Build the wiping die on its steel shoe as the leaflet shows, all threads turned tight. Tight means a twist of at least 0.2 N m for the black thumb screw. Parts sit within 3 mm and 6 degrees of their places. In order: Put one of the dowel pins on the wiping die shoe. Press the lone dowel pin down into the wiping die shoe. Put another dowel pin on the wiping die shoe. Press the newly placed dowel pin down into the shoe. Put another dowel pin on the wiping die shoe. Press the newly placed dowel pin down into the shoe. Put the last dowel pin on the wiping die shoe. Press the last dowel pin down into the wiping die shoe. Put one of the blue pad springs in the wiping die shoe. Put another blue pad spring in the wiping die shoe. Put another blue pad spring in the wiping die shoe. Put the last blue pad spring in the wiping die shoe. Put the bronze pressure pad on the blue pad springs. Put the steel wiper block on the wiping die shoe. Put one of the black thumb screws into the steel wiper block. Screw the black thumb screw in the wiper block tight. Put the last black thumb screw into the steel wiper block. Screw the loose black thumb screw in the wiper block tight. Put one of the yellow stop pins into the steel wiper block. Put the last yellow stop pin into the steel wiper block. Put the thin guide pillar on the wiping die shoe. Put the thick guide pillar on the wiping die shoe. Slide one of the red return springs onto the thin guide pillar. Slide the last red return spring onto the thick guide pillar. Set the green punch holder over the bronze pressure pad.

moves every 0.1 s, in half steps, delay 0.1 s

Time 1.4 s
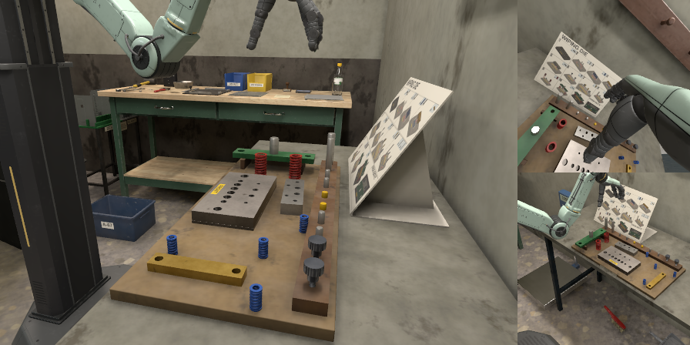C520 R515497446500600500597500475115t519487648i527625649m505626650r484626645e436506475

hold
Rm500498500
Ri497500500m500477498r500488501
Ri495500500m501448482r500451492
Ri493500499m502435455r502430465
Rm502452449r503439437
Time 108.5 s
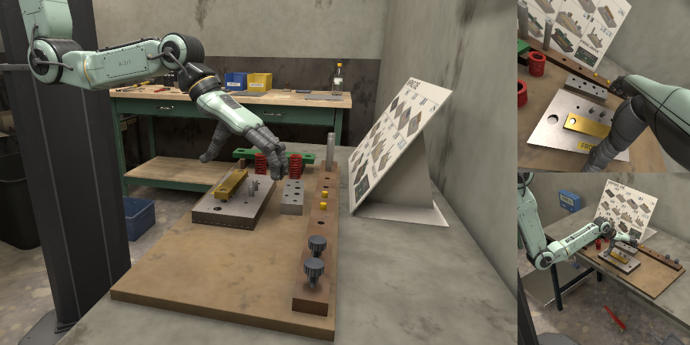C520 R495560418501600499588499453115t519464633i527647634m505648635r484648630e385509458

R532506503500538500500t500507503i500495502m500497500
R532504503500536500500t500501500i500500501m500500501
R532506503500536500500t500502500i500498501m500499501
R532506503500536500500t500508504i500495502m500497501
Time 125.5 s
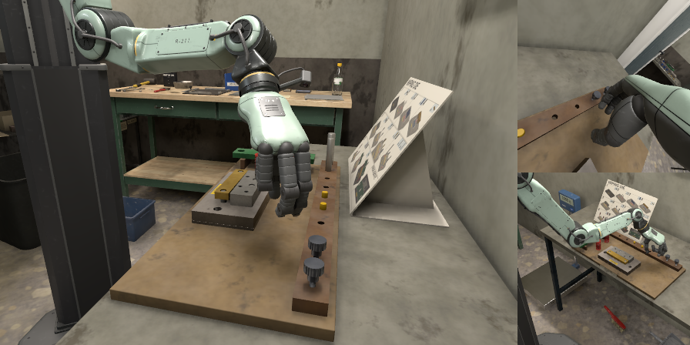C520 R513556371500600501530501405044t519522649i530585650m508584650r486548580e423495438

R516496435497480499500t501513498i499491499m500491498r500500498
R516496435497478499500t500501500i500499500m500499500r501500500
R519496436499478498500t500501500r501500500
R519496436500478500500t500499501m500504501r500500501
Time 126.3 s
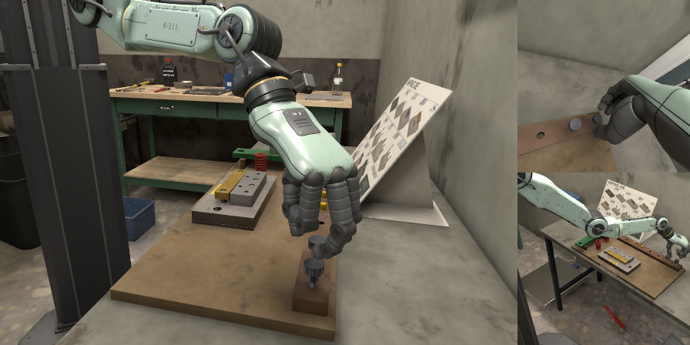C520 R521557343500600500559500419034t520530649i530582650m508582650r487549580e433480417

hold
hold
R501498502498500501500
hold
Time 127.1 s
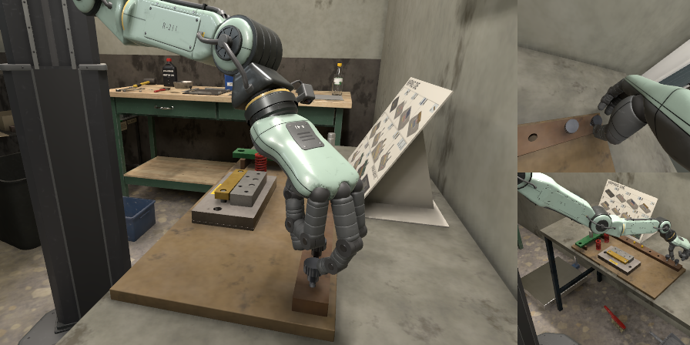C520 R521560341500600500561500420034t520530648i530582650m508582650r487549580e436476414

R498526501
R500518500i500496500m500495500
Rt500504500i500496500m500495500
R500498500502500499500i500496500m500495500
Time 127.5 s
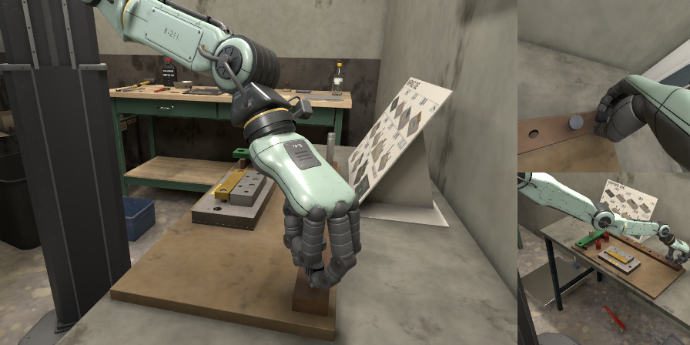C520 R521565341500600500560500420024t520534648i530578650m508577650r487549580e438472412

Rt500503500i500496500m500495500
R498500501t499499500i500495500m500500499
Rt500501500i500499500m500499500
Rt501511497i500497499m500495498r500500498
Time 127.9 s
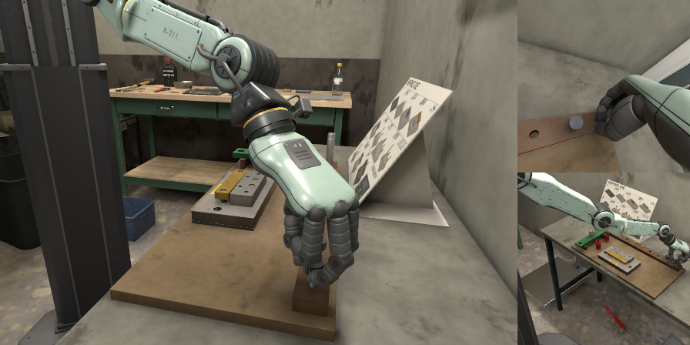C520 R521565341500600500561500420021t520535649i531574650m508574650r487549580e438472411

Rt502520494i499494497m499491497r500500496
Ri499493497
R500498500i499491497m499491496r500500496
R500488500r500500497
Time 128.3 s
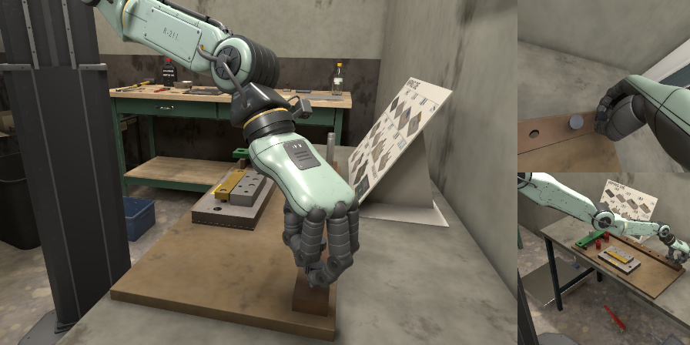C520 R521565341500600500561500420017t520538648i531575649m507573650r487549576e438472411

R500478500r500500497
R500470500r500501497
R499466503
R494468516500494500500t501518495m500491497r500501497
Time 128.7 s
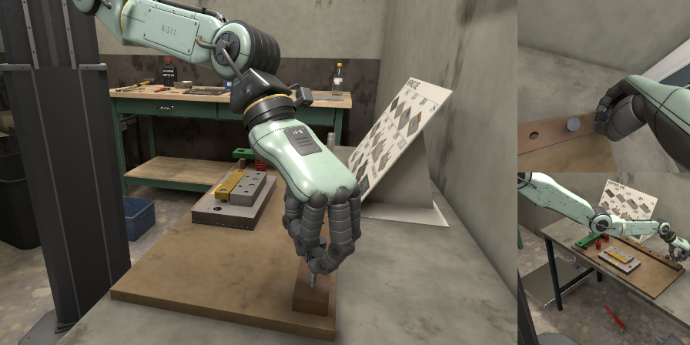C520 R521560341500600500560500420017t520538648i531574649m507573649r487549572e435476413

R488470532500488500500t501520494i498489497m500490496r500501497
R483474543500486500500t502524492i497488496m500488495r500501497
R477480555500482500500r500501498
R472488568500478500500r500501498
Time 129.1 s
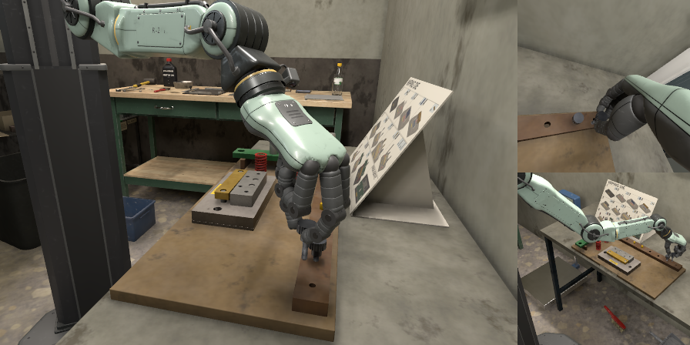C520 R518553349500600500567500426016t520538648i531574650m508572650r487551569e428485420

R470492578501474502500i498487496
R467492586501472502500
R464492589502472499500
R465492591503470501500
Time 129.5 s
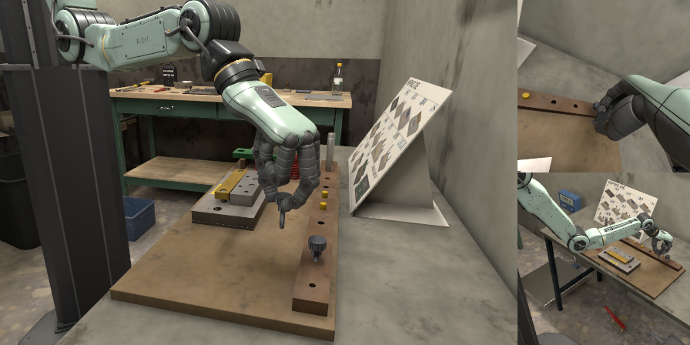C520 R510551369501600499582499443016t520538648i530574650m508572650r486551567e413498434

R464490589503470501500
R464492589503470501500
R464494589501470502500
R465492591501470502500
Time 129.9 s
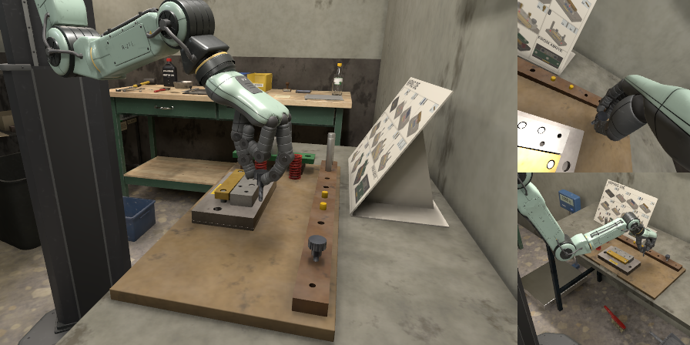C520 R503549387500600499592500460016t520538648i530574650m508572650r486551567e404503441

R469498580503474501500
R479512558503480501500
R486518533503488501500
R496510511
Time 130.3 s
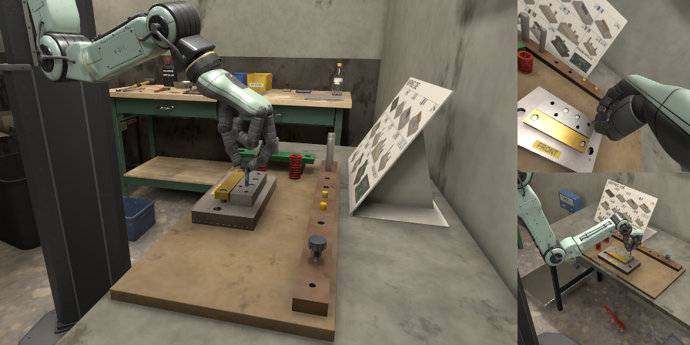C520 R497550402500600499597500477016t520538648i531574650m508572650r486551567e395507449

R500502500
hold
hold
R500504496504500498500
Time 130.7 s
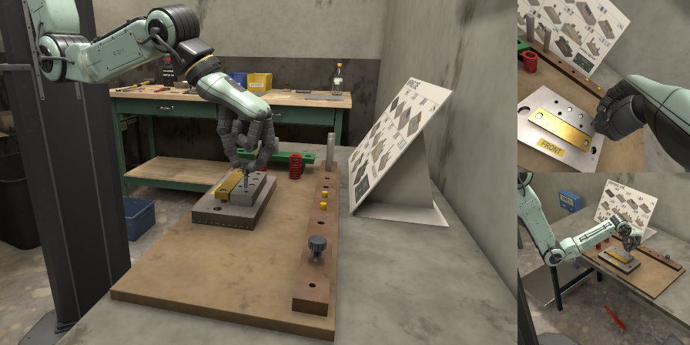C520 R497550403500600500598500478016t520538648i530574650m508572650r486551567e394507449

R500510491505500496500
R499512494
R499514498
R501516502
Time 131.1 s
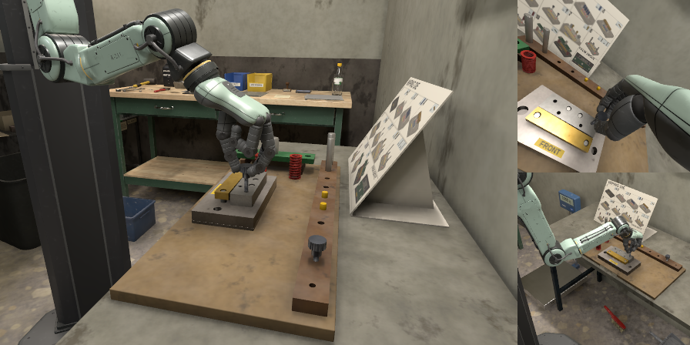C520 R497553401502600502598499478016t520538648i530574650m508572650r486551567e394507449

R501520502
R498522501
R498522501
R500512500
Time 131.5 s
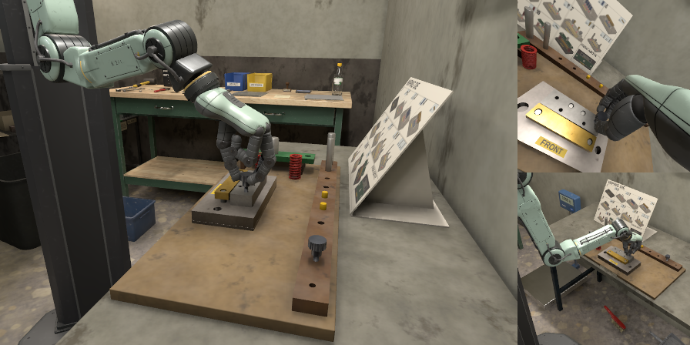C520 R497557402501600502598499478016t520538648i530574650m508572650r486551567e394507449

hold
hold
R503500501498514501500t501521493i498488496m500489495
R503500501495530504500t500518494i499490497m500491496
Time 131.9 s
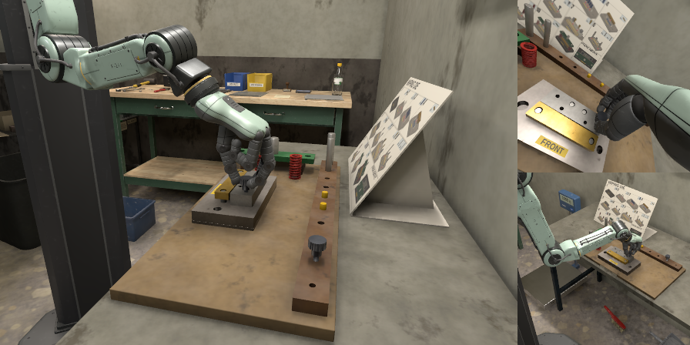C520 R497559402501600502597499476016t520538648i530574650m508572650r486551567e394507449

R503500501496542502500t500517495i499491497m500492496
R501500502498550501500t500515496i499493498m499493497
R501500502500554500500t501514496
R502500499500556500500i498494498
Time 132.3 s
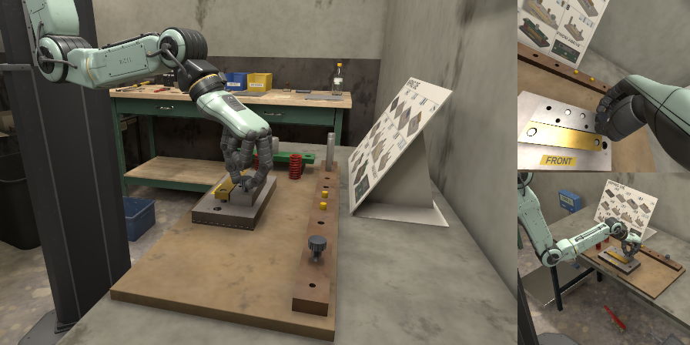C520 R497559402500600500584500446017t518537648i531573650m508572650r486551567e392508452

R500500500498556501500t503513496i499495498m500493497
R500500500498558501500
R502500499500560500500t503513497m500494497
R502500499500562500500
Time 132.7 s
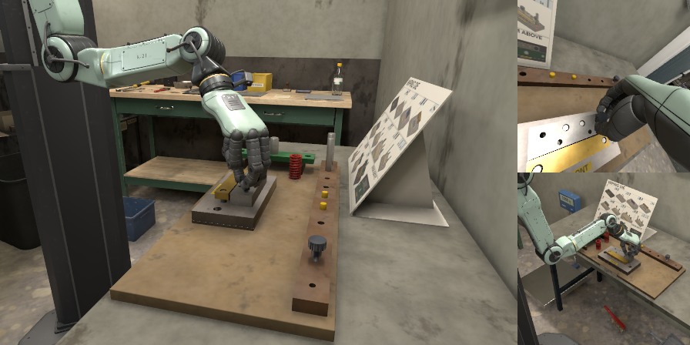C520 R497559402501600500553500415017t519537648i531573649m508572649r486551567e395507454

R502500499500566500500t502513497m500494498
R502500499501572502500
R502500499499578503500
R502500499499582503500
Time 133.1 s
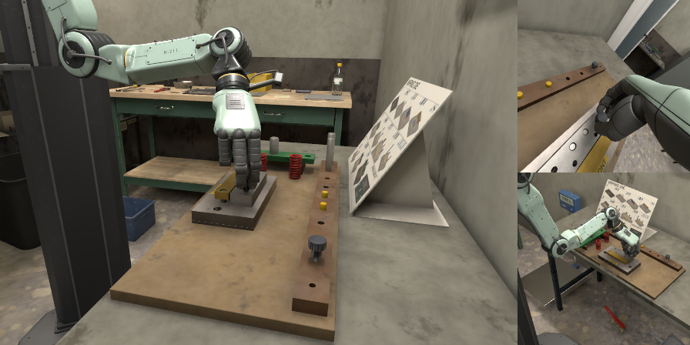C520 R497559402501600500503500400017t519537649i531573649m508572650r486551567e406505453

R502500499501582502500
R502500499501582502500
R501500497501584502500
R501500497501582502500t504513497
